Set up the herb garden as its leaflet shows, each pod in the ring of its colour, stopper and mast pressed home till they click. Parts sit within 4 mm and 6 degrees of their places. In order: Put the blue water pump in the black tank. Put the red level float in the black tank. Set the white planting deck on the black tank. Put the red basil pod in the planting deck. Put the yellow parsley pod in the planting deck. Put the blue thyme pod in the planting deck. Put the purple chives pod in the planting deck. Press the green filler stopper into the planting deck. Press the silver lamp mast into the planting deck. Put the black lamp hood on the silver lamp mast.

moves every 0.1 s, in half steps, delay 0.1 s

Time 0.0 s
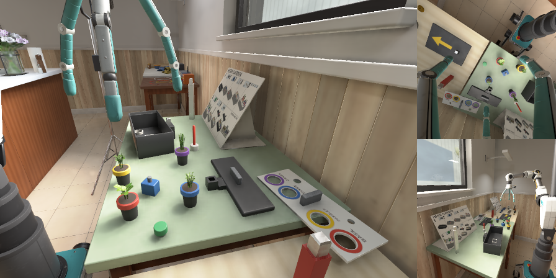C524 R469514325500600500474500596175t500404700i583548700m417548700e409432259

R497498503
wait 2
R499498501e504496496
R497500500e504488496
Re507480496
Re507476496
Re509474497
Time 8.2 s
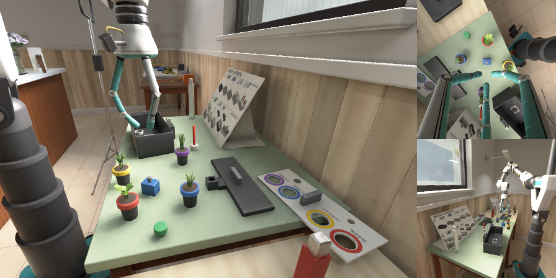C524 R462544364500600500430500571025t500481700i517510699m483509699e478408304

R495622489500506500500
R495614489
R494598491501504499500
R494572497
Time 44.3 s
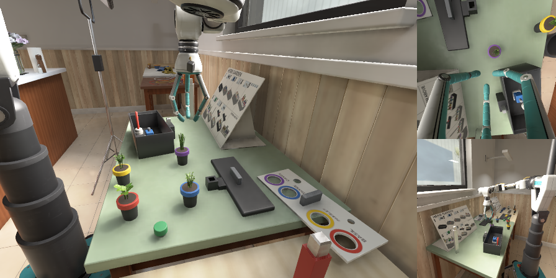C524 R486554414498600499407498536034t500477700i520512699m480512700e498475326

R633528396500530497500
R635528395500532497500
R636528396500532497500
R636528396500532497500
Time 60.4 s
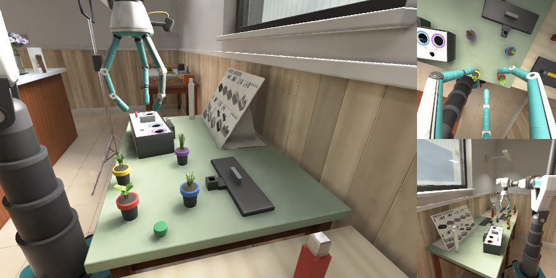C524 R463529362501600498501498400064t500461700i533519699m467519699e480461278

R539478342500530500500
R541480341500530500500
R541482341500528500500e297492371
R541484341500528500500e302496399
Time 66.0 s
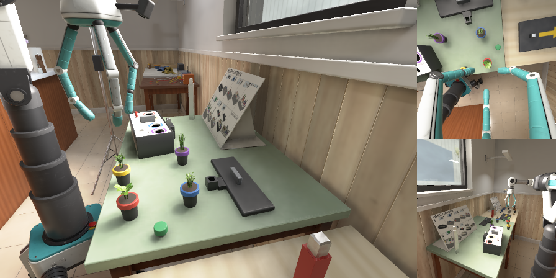C524 R455527341500600500459500409064t500461700i533519699m467519699e383459289

R503536497
R503572494
R503598492e504512501
R500610494e507516502
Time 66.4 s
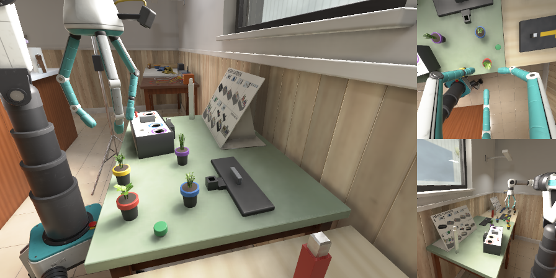C524 R456534340500600500459500409064t500461700i533519699m467519699e383459289

R500606497499500499500e513514502
R500584500e513512502
R499560501
R499534501
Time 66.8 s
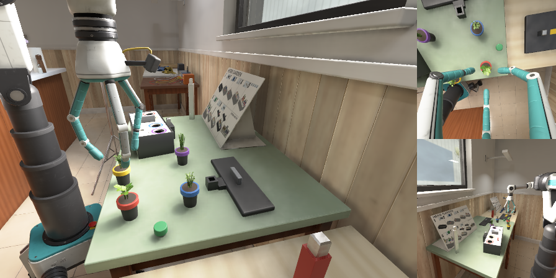C524 R456550339500600500459500409064t500461700i533519699m467519699e385461289

hold
hold
hold
R497498503
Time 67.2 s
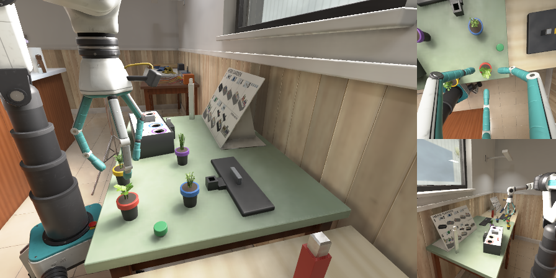C524 R456554339500600500459500409064t500461700i533519699m467519699e385461289

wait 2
R496514504
R493534507
R491562508
R493582507t500503500i498499500m502499500e527512502
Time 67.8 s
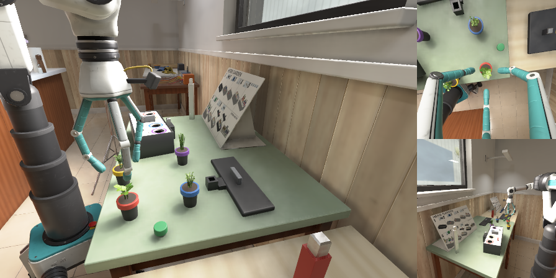C524 R455556340500600500459500409064t500461700i533519699m467519699e385461289

R494590506t500504499i495497499m505497499e531516503
R497586503t500517496i479487494m522488494
R499568501t500501500i499499500m502499500
R499550501t500497502
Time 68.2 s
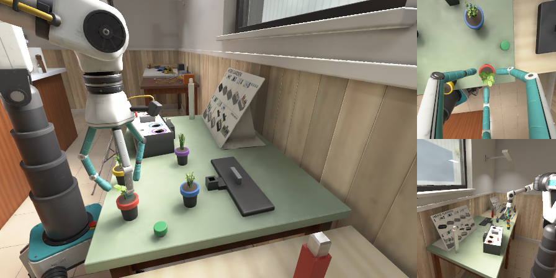C524 R455571340500600500459500409034t500473697i519511696m481511696e391463290

R499528501
hold
hold
hold
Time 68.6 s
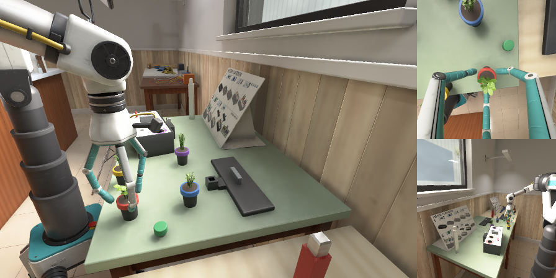C524 R455576340500600500459500409054t500466700i529517699m471517699e392463290

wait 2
R497500503t500506499i496498500m504498500
hold
Rt500505500i496498500m504498500
Rt500504500i496498500m504498500
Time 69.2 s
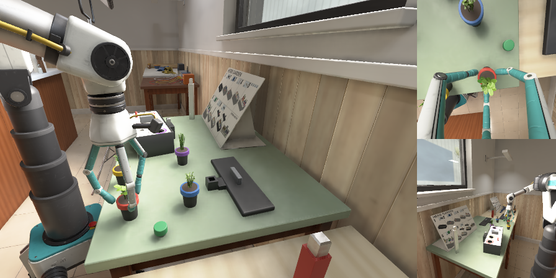C524 R455576340500600500459500409046t500471699i527515699m474515699e392463290

Rt500499500i501500500m503498500
Ri501500500m499500500
Rt500506499i493496499m505497499
Rt500512497i486492496m512493496
R500486503t500515496i481489494m518490494
R500464506e486502497
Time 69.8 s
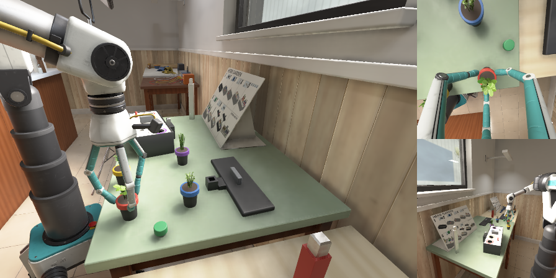C524 R455576340500600500459500409041t500474699i525515699m477513699e392463290

R502434523m517490495e487498496
R505406551e501498499
R504398585e534496506
R502402617e566500514
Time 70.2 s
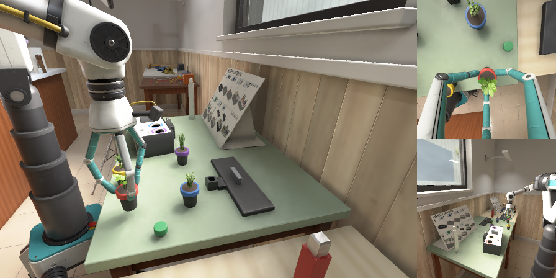C524 R455568343501600500458500409040t500474699i525515699m478513699e391463290

R496416640499500501500e596504524
R489430655e620502535
R480442661e634502549
R475452664
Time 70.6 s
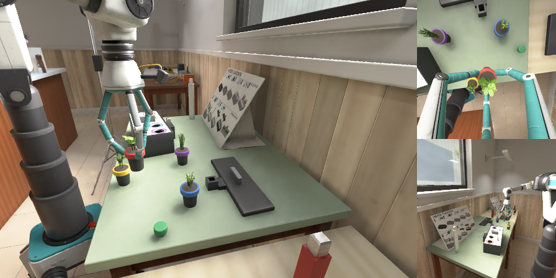C524 R455554363501600500459500409040t500474699i525515699m478513699e404463293

R470460665500502500500
R467464665
R463470666
R462472668
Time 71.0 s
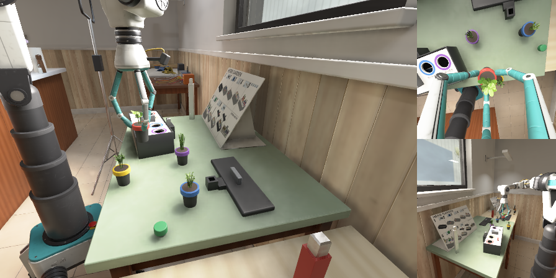C524 R451547391501600499458499409040t500474699i525515699m478513699e435461310

R459478668e643480651
R458480666t500512497m517491495
R456484665500502500500
R453488665
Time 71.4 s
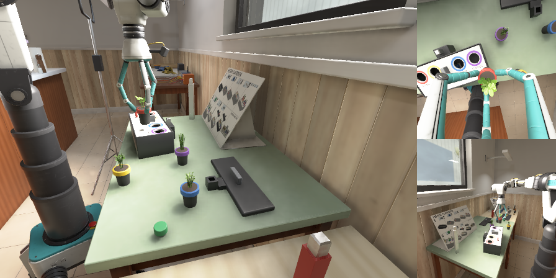C524 R446544415501600499458499409040t500474699i525515699m478513699e454459329

R452494666
R453500668
R455506666e541500683
R455516663e524504680
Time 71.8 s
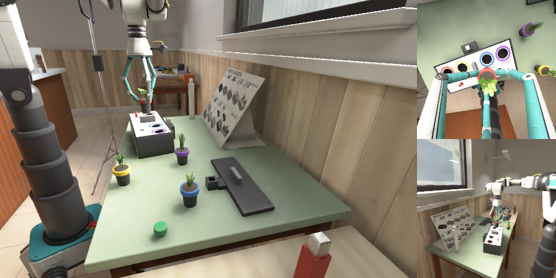C524 R440543441500600498457498410040t500474699i525515699m478513699e468457360

R458526649e510508663
R464538630
R473544596
R483542561
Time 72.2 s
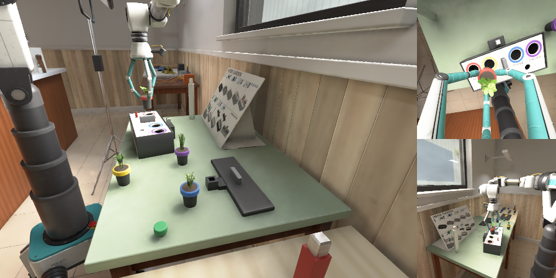C524 R434547465500600498457498410040t500474699i525515699m478513699e471458389

R491532531
R496520513
R496508504500500500500
hold
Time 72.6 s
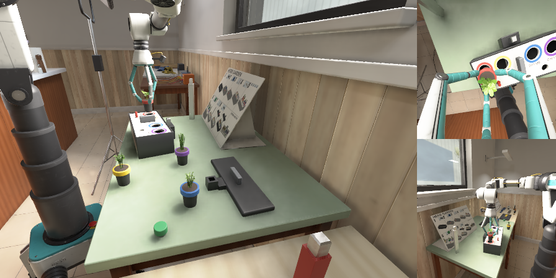C524 R432553473500600498457499410040t500474699i525515699m478513699e471462397

hold
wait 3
Rm517492495
hold
hold
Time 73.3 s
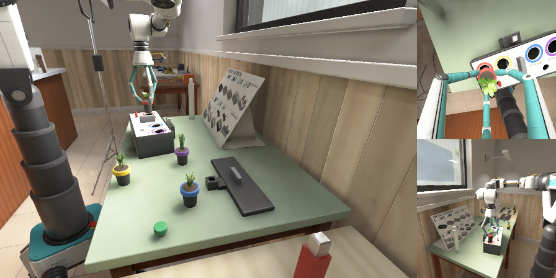C524 R432553473500600498457498410041t500474699i525515699m478513699e471462397

R494502506
R493506510
R493516510
R496522507
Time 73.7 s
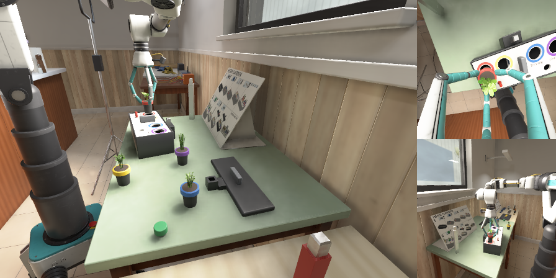C524 R432554474500600498457498410041t500474699i525515699m478514699e470463398

R496530504
R497536503
R497540500
R497540500
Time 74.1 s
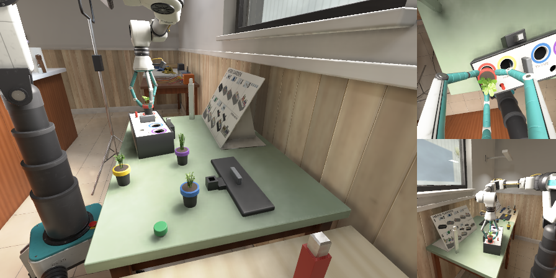C524 R431560475500600498457498410041t500474699i525515699m478514699e470466399

R497534500
R496526499
R497518500
R497510500
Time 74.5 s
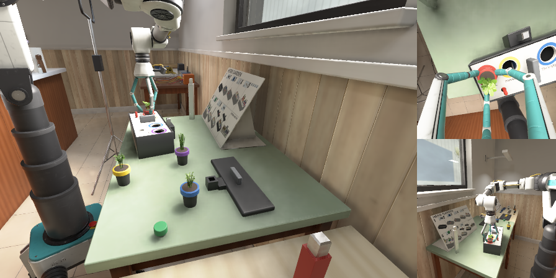C524 R431565474500600498457498410040t500474699i525514699m478514699e470469400

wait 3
Rt500509498i486492496m513493496
R497496500t500503499i495497499m504498499
Rt500499500i501500500m499500500
Rt500499500i501501500m499501500
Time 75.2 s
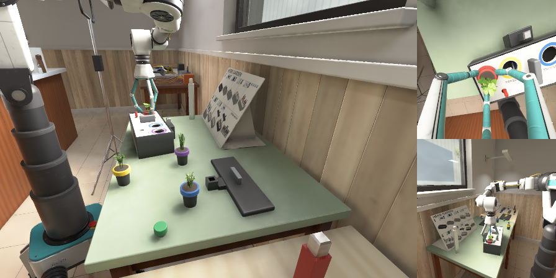C524 R431566474500600498457498410043t500473699i526515699m477514699e470469400

Rt500499500i501501500m499501500
Rt500498500i502501500m498501500
Rt500497500i502501500m498501500
Rm497501500
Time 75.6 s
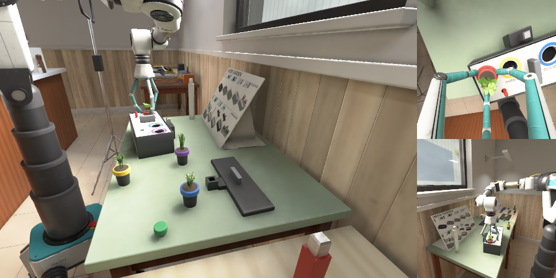C524 R431566474500600498457498410048t500470699i528516699m475515699e470469400

R497484500t500498500i499500500m497501500
R497462500i499500500
R497426500t500493501i504502500m494503501
R497388500i505503500e504442487
R497362489m496502500e505428476
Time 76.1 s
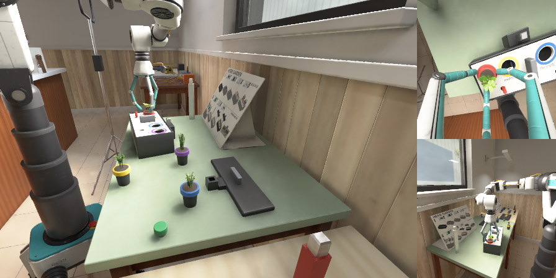C524 R431561474500600498457498410054t500467699i529517699m471517699e470467399

R498350472i502501500e508418459
R498364441t500499500
R502386407
R505422373
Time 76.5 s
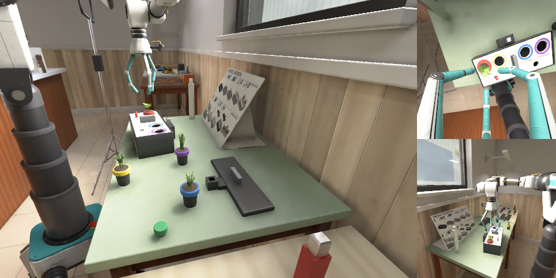C524 R432539471501600499457499410063t500462700i533519699m467519699e471455394

R507454349
R507482337500498500500
R507502335
R507516335
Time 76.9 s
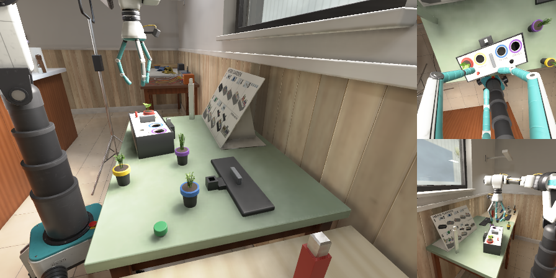C524 R433530449500600499457499410063t500462700i533519699m467519699e470451370

R508528336
R508536336
R510540338
R510544338
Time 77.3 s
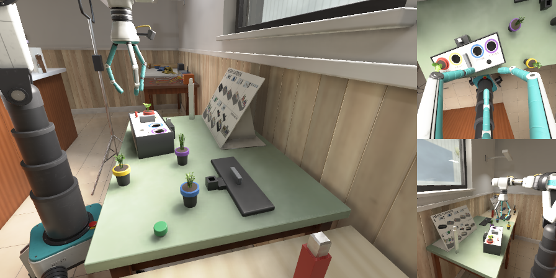C524 R435534423500600500458500409063t500462700i533519699m467519699e460456339

R510546340500498500500
R511550342e306526331
R511552345e296522355
R512554355e307518386
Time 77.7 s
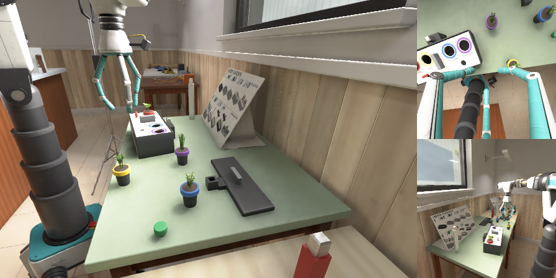C524 R437542394500600500458500409063t500462700i533519699m467519699e427462304

R512550371e329506415
R510546398e368500444
R507538429e411498469
R505528459e449500485
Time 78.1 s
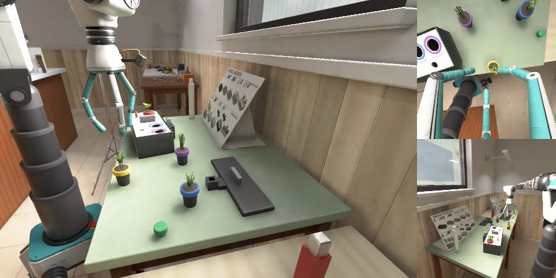C524 R439550376500600500458500409063t500462700i533519699m467519699e408462294

R502516482
hold
hold
hold
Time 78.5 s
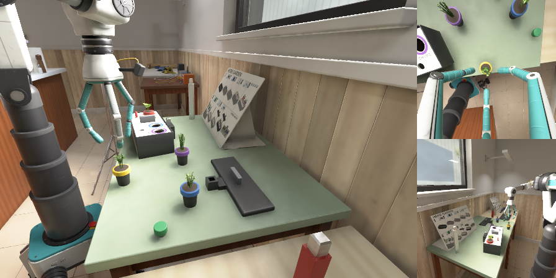C524 R440553370500600500459500409063t500462700i533519699m467519699e402462292

hold
hold
hold
R500498503
R501498504
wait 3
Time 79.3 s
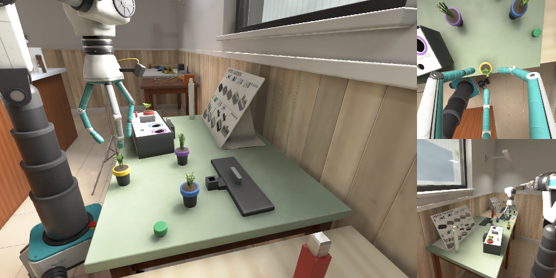C524 R440553371500600500458500409063t500462700i533519699m467519699e403462292

hold
R494516506
R493536507
R491564508
R494582506t500503500i498499500m502499500
